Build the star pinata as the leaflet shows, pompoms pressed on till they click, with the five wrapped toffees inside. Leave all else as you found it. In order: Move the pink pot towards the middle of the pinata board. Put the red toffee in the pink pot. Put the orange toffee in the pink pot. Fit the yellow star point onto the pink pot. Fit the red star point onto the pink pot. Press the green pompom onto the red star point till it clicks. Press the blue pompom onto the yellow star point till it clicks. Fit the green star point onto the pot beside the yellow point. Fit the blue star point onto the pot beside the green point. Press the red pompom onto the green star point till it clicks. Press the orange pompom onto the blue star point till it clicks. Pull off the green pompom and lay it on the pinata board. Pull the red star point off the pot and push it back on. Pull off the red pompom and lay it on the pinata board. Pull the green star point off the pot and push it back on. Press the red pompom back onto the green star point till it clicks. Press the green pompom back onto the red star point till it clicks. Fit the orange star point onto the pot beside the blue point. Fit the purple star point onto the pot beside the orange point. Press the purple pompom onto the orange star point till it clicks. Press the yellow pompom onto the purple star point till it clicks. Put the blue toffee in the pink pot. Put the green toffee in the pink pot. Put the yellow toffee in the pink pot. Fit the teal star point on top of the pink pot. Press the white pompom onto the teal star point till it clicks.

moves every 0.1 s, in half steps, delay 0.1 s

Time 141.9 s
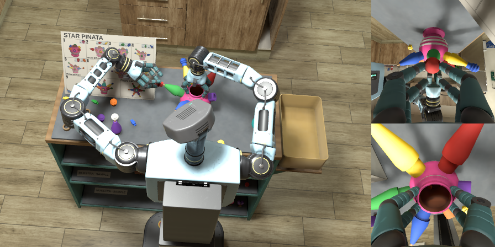C558 R528886528501600500597499475054t518468630i519538631m481538631r481469630e589824482 L486878534587548486516501599023t519518631i519479632m481483631r481519631e410849470

Li500503499
Rm500477497r500514498 Li500504499m500501500r500499500
Lm500502500r500498500
Li500505499r500498499
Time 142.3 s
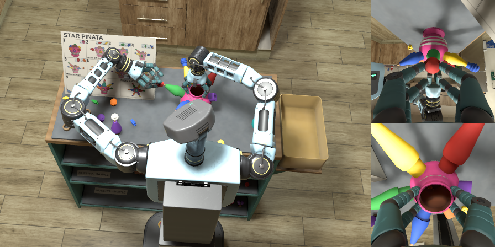C558 R528886527501600500597499476054t518469630i519539631m481539631r481470630e589824482 L486878534587548486516500599023t519518631i519479631m481483631r481519631e410849470

Ri500478497m500478497r500513498
Rt500507499 L508502497i500504499
Li500503499r500501500
Rt500507499i500479497 L504502499m500499500
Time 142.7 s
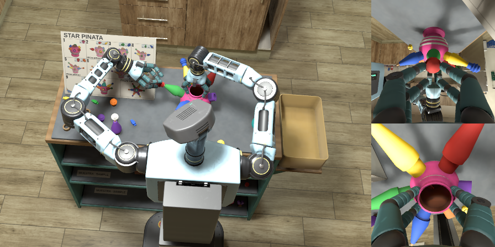C558 R528886527501600500597499476054t519469630i519539631m481539631r481469630e589824482 L487878534587548486516501599023t519519631i519480631m481485631r481517630e410849470

Li500502500
Lr500501501
Lm500499500
hold
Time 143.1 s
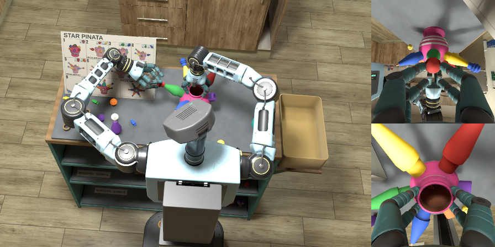C558 R528886527501600500597499476054t519469630i519539631m481539631r481469630e589824482 L487878534587548486516501599023t519519631i519480631m481484631r481518631e410849470

Li500502500
hold
Lr500501500
L503500497m500499500
L505502496i500501499
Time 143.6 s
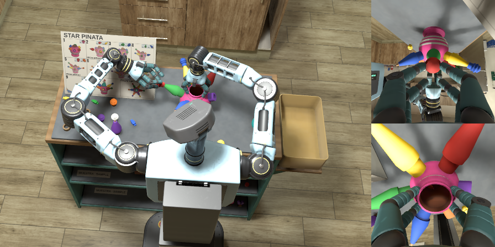C558 R528886527501600500597499476054t519469630i519539631m481539631r481469630e589824482 L487878534587548486516501599023t519519631i519480631m481483631r481519631e410849470

hold
Lt500499500
Li500502500r500499500
Lt500498499i500503499m500502499r500498499
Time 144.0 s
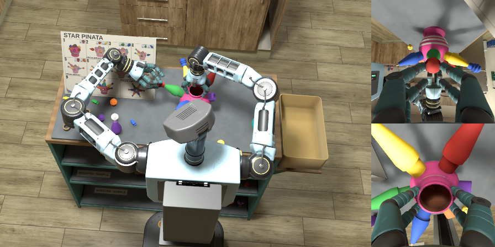C558 R528886527501600500597499476054t519469630i519539631m481539631r481469630e589824482 L487878533587548486516500599023t519519631i519479631m481483631r481520631e410849470

Li500504499
Li500503499
Lt500496499i500505499m500503499r500498499
Lt500494499i500507498m500505499r500495499
Li500509498m500506499r500494499
